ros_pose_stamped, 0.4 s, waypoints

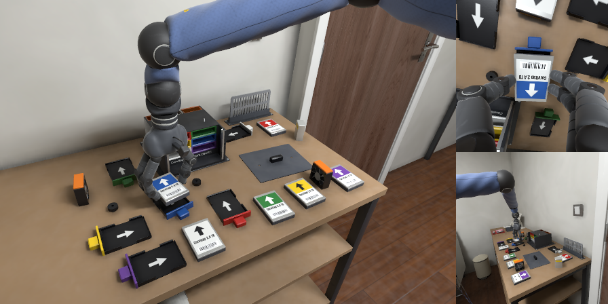R 786 77 860, -1 3 -100, -15 99 3, 63, tips 0 -43 176, 15 43 178, -15 43 178. Base. Camera 187 274 1388, 70 -44 -56, -51 -86 4
pose: {position: {x: 0.7860, y: 0.0766, z: 0.8598}, orientation: {x: 0.073, y: -0.997, z: -0.015, w: 0.002}}
gripper: {position: 0.0631}
thumb: {thumb_x: 0.0000, thumb_y: -0.0425, thumb_z: 0.1759}
index: {index_x: 0.0152, index_y: 0.0431, index_z: 0.1779}
middle: {middle_x: -0.0152, middle_y: 0.0430, middle_z: 0.1778}
base: {forward: 0.0000, left: 0.0000, turn_left: 0.000}

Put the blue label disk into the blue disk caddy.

pose: {position: {x: 0.7859, y: 0.0779, z: 0.8393}, orientation: {x: 0.077, y: -0.997, z: -0.018, w: -0.003}}
gripper: {position: 0.0484}
thumb: {thumb_x: 0.0000, thumb_y: -0.0053, thumb_z: 0.1633}
index: {index_x: 0.0152, index_y: 0.0122, index_z: 0.1700}
middle: {middle_x: -0.0152, middle_y: 0.0121, middle_z: 0.1700}
